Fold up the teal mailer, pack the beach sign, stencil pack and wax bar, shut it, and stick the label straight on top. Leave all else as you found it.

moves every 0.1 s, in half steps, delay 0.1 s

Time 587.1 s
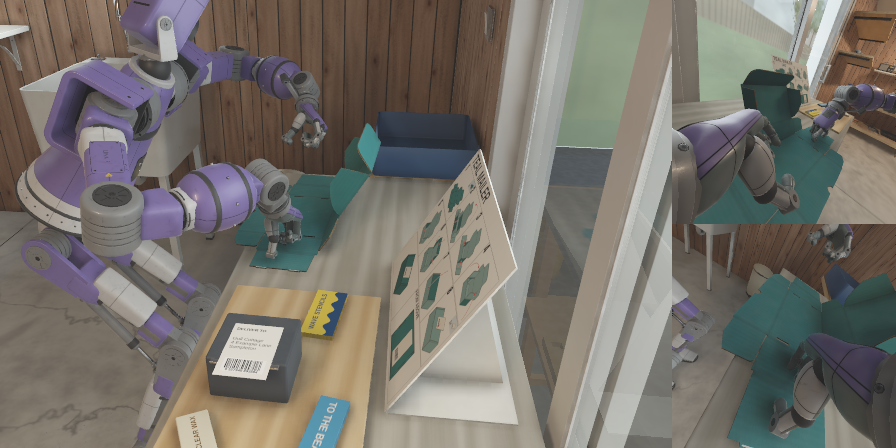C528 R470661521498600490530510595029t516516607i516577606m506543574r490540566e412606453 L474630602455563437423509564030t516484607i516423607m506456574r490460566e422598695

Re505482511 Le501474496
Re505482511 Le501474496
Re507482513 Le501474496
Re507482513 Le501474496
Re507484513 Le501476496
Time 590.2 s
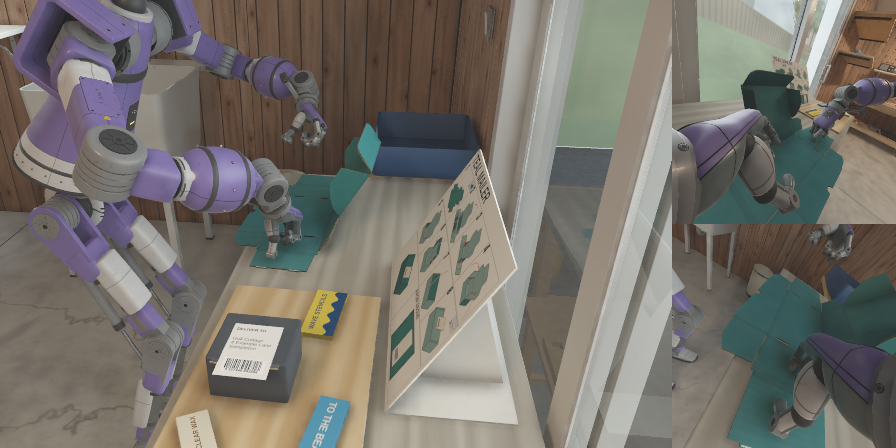C528 R470661522498600490530510595029t516516607i516576605m506543574r490540566e413586460 L474630602455564437423509564030t516484607i516423607m506456574r490460566e416595686

Le481558466
Le484552463
hold
hold
hold
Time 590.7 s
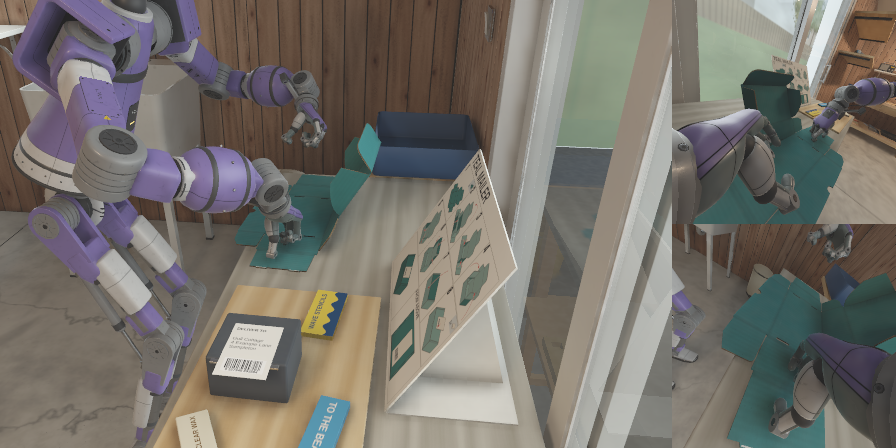C528 R470661522498600490530510595029t516516607i516576605m506543574r490540566e413586460 L474630602455564437423509564030t516484607i516423607m506456574r490460566e411608679

hold
Re498524510
Re490542513
Re483552517
Re483552519
Re481554524
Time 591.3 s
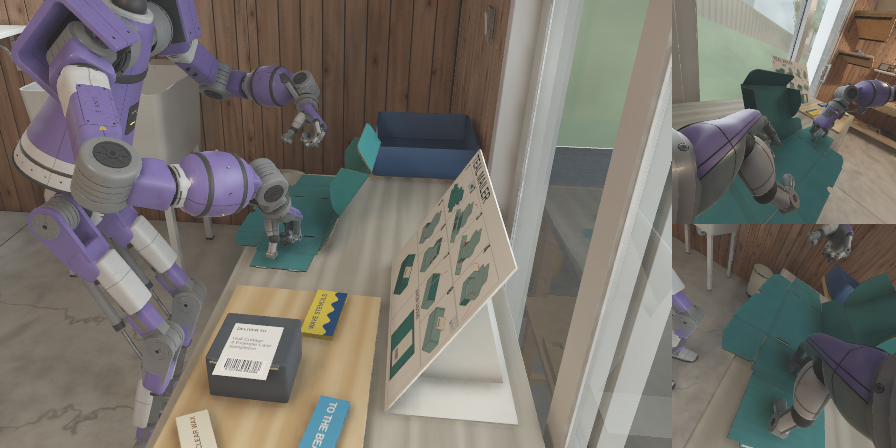C528 R470661521498600490530510595029t516516607i516577605m506543574r490540566e410591461 L474630602455564437423509564030t516484607i516423607m506456574r490460566e412608679

Re481556527
Re481558529
Ri497512507e481558532
Re481558538
Re481558543
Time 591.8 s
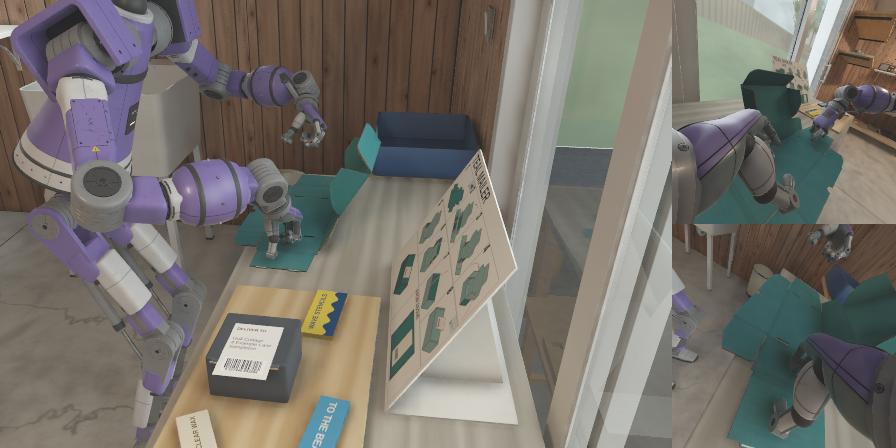C528 R470661521498600491530510595029t516516607i516577605m506543574r490540566e404603466 L474630602455564437423509564030t516484607i516423607m506456574r490460566e412608679

Re482560548
Re486548541
hold
hold
hold
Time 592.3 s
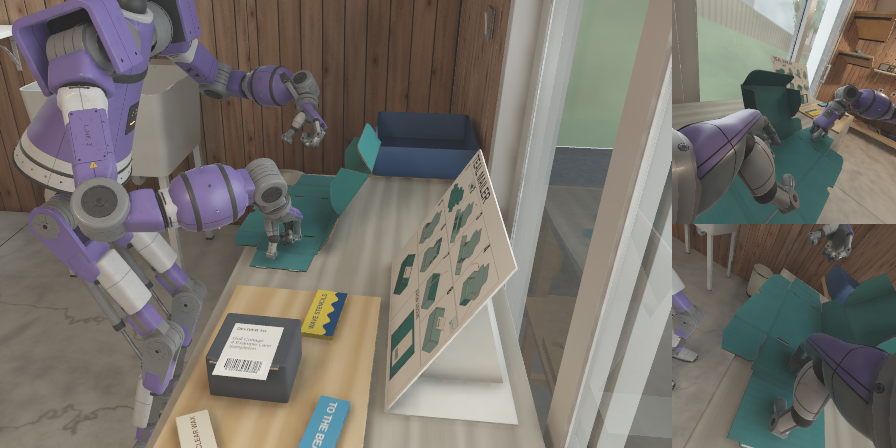C528 R470661521498600490530510595029t516516607i516577606m506543574r490540566e400613473 L474630602455564437423509564030t516484607i516423607m506456574r490460566e412608679

R497510494 L485512481507504490500
R499492499i497511507 L467522460515508480500
R508482523i498510506 L446534438523510469500
R520480553494502503500 L432540427528512460500
R528484573496504501500i500501500 L422546422531514454500e471522487
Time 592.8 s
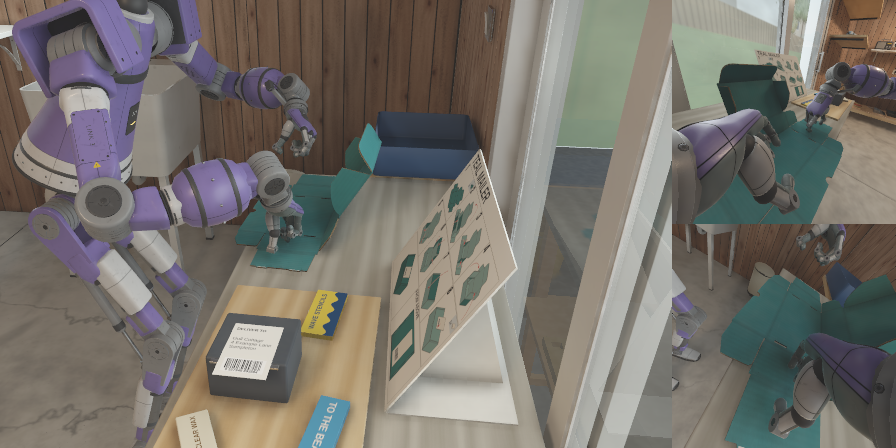C528 R471659524496599488530513595034t516516607i514586612m506543574r490540566e402613474 L467636593463577448429512569030t516484607i516423607m506456574r490460566e409608679

R532490580i501493496 L421554426526512452500
R531504576500504500500i501491496 L436576456511504451500
R527512568i501494497 L451596486495498449500
R515522541 L470590504489496463500
R504526513i500499499 L490568504490498481500
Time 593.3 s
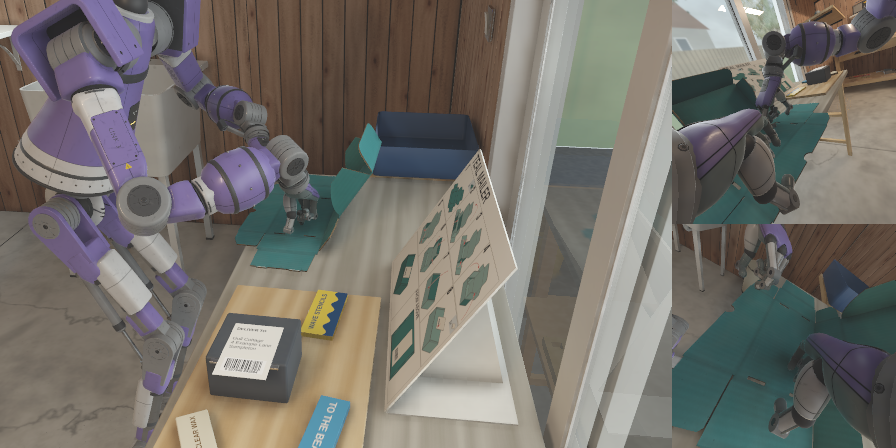C528 R478658542495599487533514593030t516516607i516579608m506543574r490540566e413617486 L452654582497591458441532574030t516484607i516423607m506456574r490460566e394614677

R497528494 L504550501
R497526489 L508536500
R495528486 L513522499
R493528484 L521510496
R495528486i499500504 L524502496
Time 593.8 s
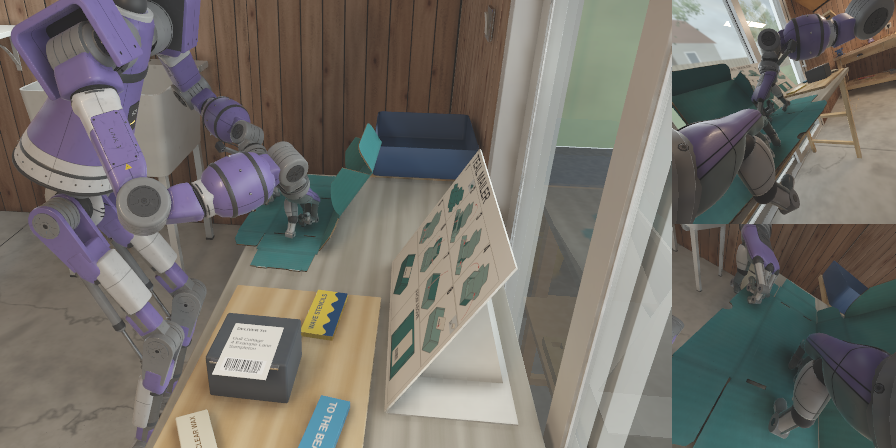C528 R478661543497599489533511594030t516516607i516578604m506543574r490540566e413618487 L453664582502589455442538573030t516484607i516423607m506456574r490460566e392614676

L524498496i500499501
Ri499499506 L518490496501500501500
L513478496503500503500
Ri499499507 L514464495508500506500
R495528486 L520456495511500509500
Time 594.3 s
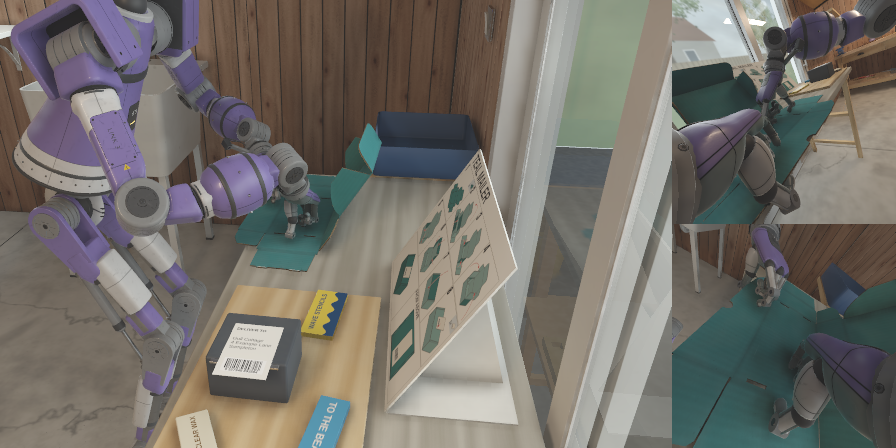C528 R478661543497600490533510594030t516516607i516578605m506543574r490540566e412618487 L457661581500590457442536573030t517484607i516422608m506456574r490460566e396615675

Ri499499507 L531452492514498509500t499499499
Ri499500507 L541452491517498509500
Ri499501507 L550458488520498506500
L555468488521498505500t498498498
Ri499503506 L560482487524498505500t498497498
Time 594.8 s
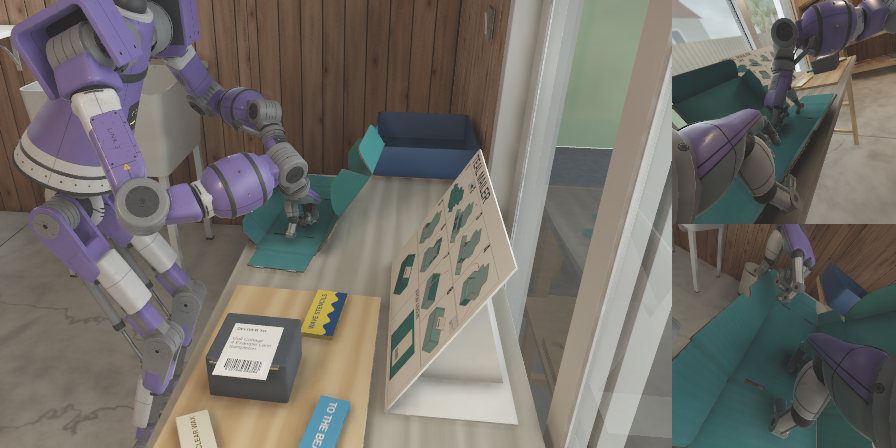C528 R479661543497600491533510594028t516516607i516575607m506543574r490540566e412618487 L465651580495595469439521576031t517485608i516422608m506456574r490460566e404618670

Ri499504506 L561494488524498502500
L558504488524498499500
Ri498505507 L551512490523498498500
L543518492521500499500t497499499
Ri498506507 L530516496517500500500
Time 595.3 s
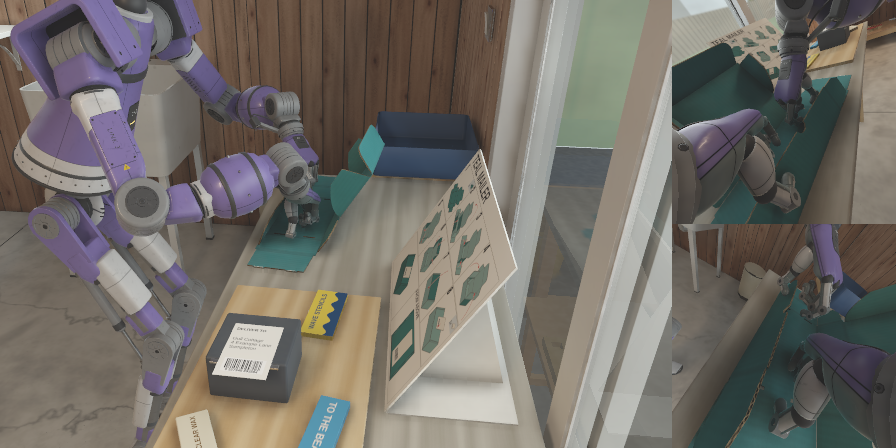C528 R479661542497600491533510594029t516516607i516576607m506543574r490540566e412618487 L477651578495599488437506578029t517483607i516422608m506456574r490460566e419620660

L496486510499500493500
L460456528480500485500t497500500
Ri498507507 L441448551466502491500
Ri498507506 L438460565460506499500t498501500
Ri498508506 L441488574465506504500
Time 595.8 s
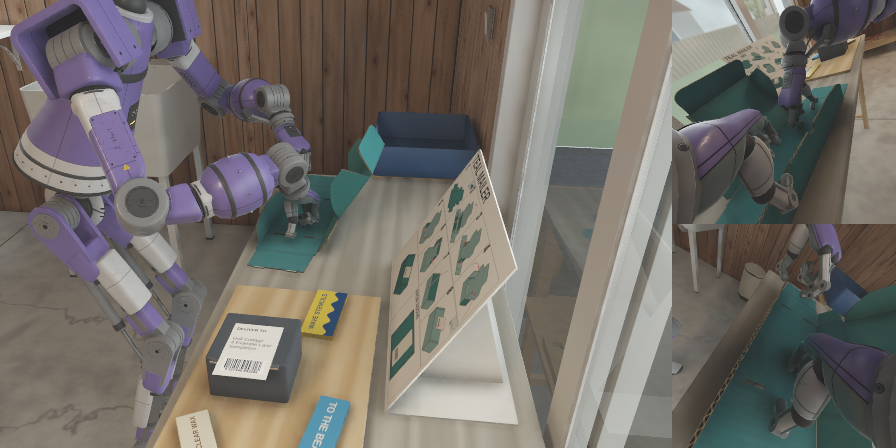C528 R479661542497600491533510594029t516516607i516576607m506543574r490540566e412618487 L471644584500597477439518577029t514483606i516422608m506456574r490460566e413617668

L442514572472506505500t501501500e421420588
L451524561479504504500t502501500
Ri498508506 L465522547486502503500
L481516527
hold
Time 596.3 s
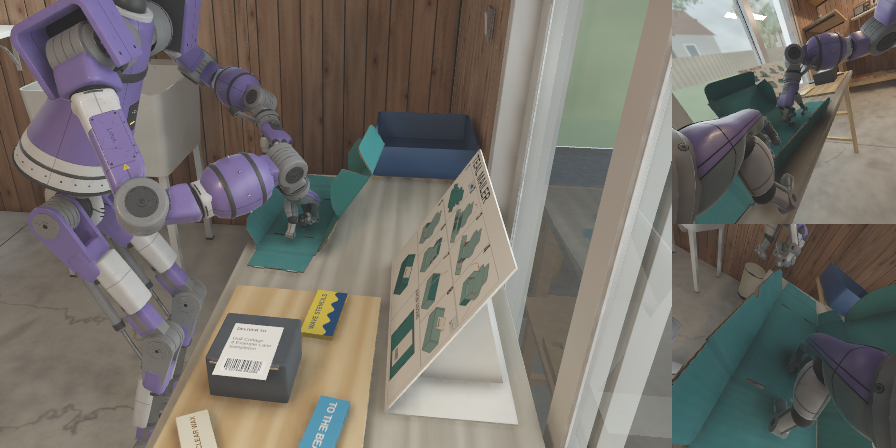C528 R479661542497600491533510594029t516516607i516577607m506543574r490540566e412618487 L458647599497591458441532574030t515484607i516422608m506456574r490460566e396599688

Ri498508506 L501502499499500501500
hold
hold
hold
hold
Ri498509506 L530516496502504493500
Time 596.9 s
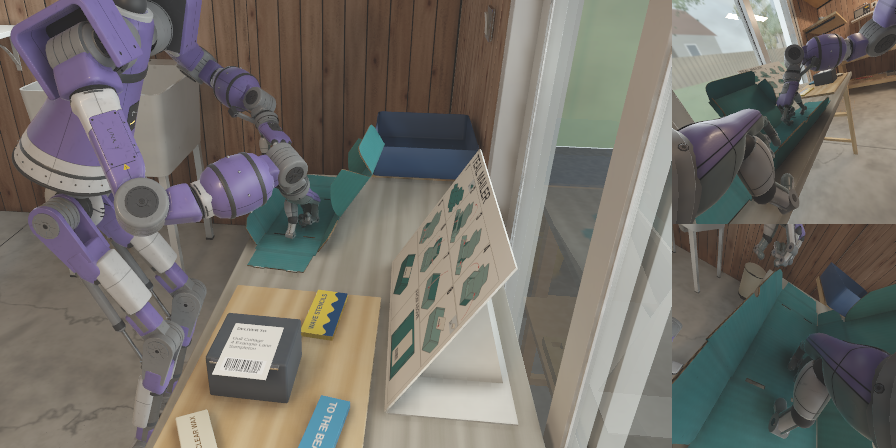C528 R479661542497600491533510594029t516516607i516577607m506543574r490540566e412618487 L458647599496590457441532574030t515484607i516422608m506456574r490460566e395598689

R493532493 L555530494503504489500
L561538494506502486500
L550534497510496485500
L542516498513496485500
L542498498513496485500
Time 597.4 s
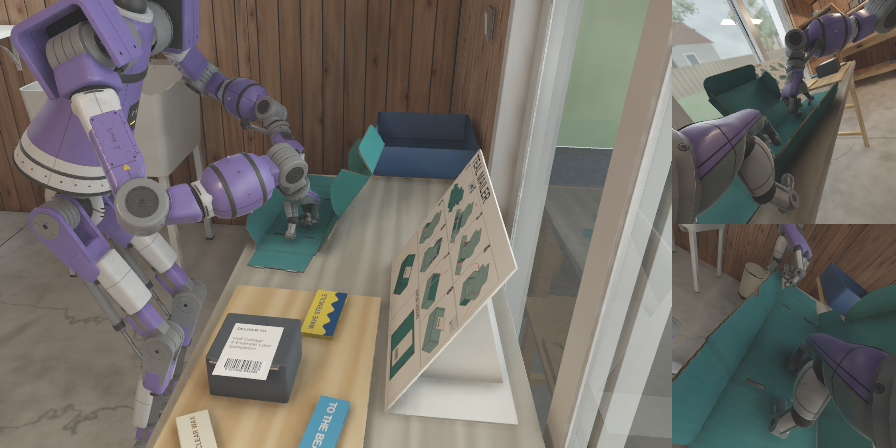C528 R479661542497600491533510594029t516516607i516577606m506543574r490540566e412618487 L469655599506592462445534576030t515484607i516422608m506456574r490460566e399606683

R493530493 L543488495509502486500
L541490491507506487500
L544490480507512487500
L547490468509514489500
L539488454504518493500
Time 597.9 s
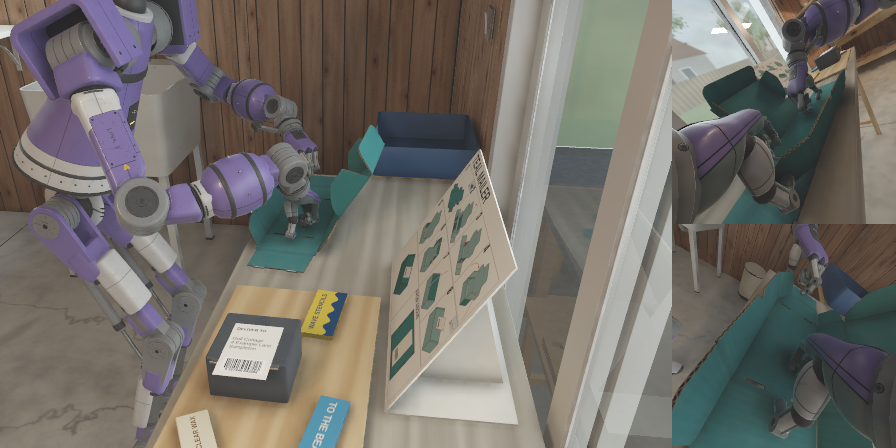C528 R479661542497599490533510594029t516516607i516577606m506543574r490540566e412618487 L480652596515594469453535581030t516484607i516422608m506456574r490460566e406609679

L525488445501520499500
L505486439500514500500
L488486439500506500500
L474492447
L478494466501500501500
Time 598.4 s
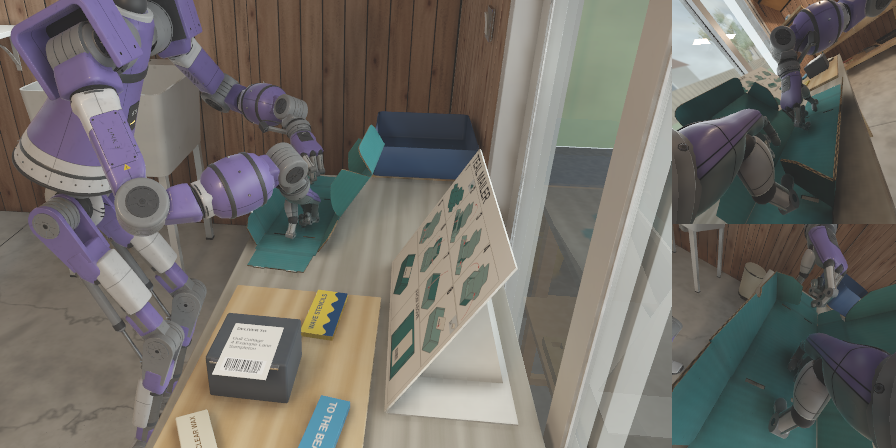C528 R479661542497599490533510594029t516516607i516577606m506543574r490540566e412618487 L482649582514594469463534586030t515484607i516422608m506456574r490460566e416614670

L510478504507496513500t501500500
L549460545514492526500
L568462579513482540500
L560480595508474548500
L553492601503468550500
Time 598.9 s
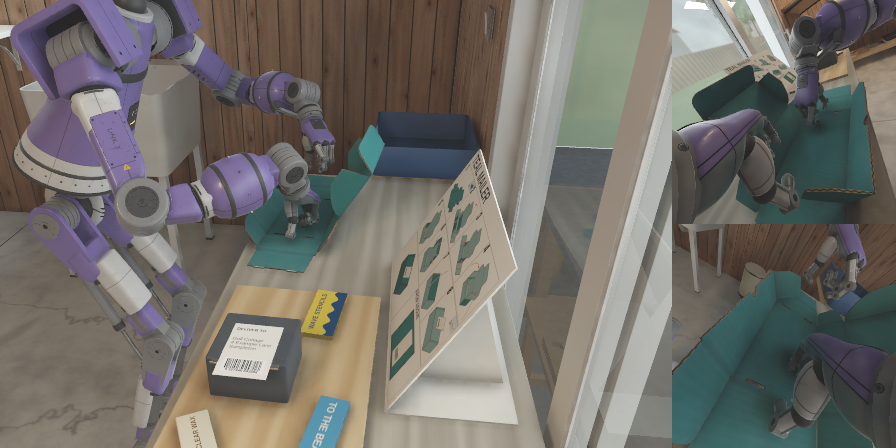C528 R479661542497599490533510594029t516516607i516577606m506543574r490540566e412618487 L488642590496597476450519585030t516484607i516422608m506456574r490460566e423610670

Ri498510507 L555500600503466550500
L561526569499462548500
L569552537493458545500
L568572510492456541500
L562576498492460538500
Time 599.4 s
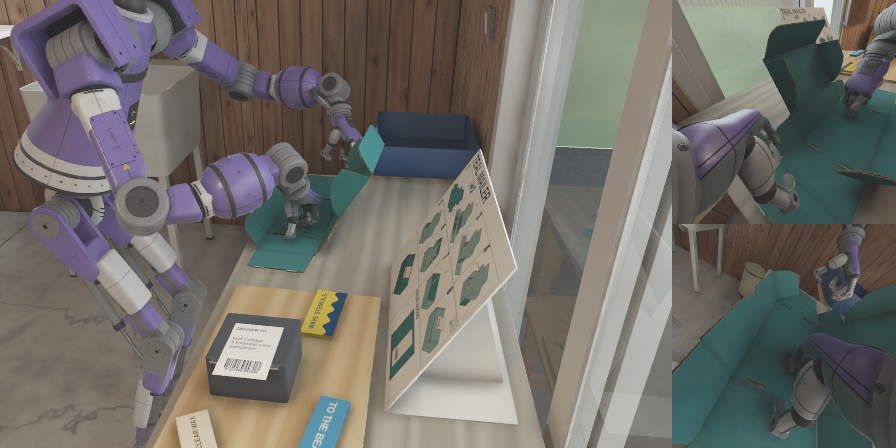C528 R479661542497599490533510594029t516516607i516577606m506543574r490540566e412618487 L502648608465588467423493563030t516484607i516422608m506456574r490460566e432606668

Ri498510506 L532560478491482528500
L498536460490508515500
L481516463490522507500
L478504477493526504500
Ri498510507 L473492495493526501500
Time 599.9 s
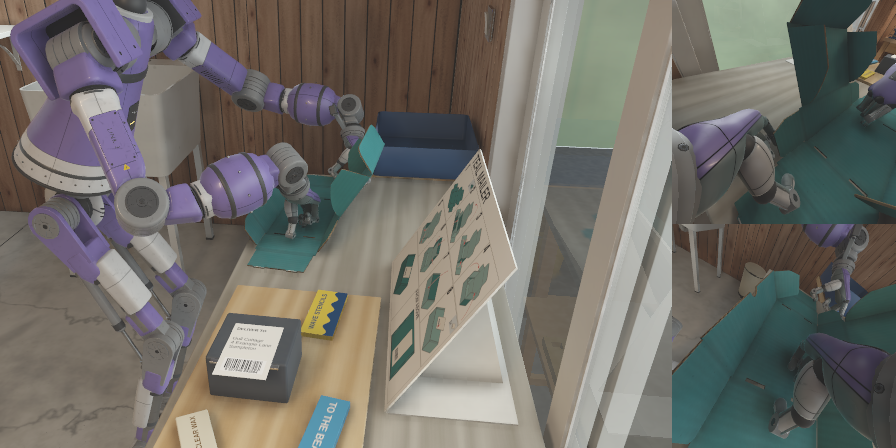C528 R479661542497599490533510594029t516516607i516577606m506543574r490540566e412618487 L504657602450577460423483562030t516484607i516422608m506456574r490460566e440609656

L463484502489526500500
L455482499483524494500
Ri498511506 L454486489480522488500
L464494479475522474500i500502499
L475498474471524461500
